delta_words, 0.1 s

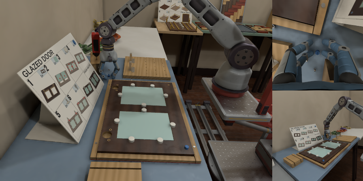R -122 520 984, 2 100 -6, -97 0 -26, 23, tips 18 -19 147, 18 20 147, -18 19 146, -18 -20 147. Base. Camera 1356, 3 53 85, 100 -5 0

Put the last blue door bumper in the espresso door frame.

R down 2 away 1 close 3t500502500i500497500m500499500r500502500 B500500500
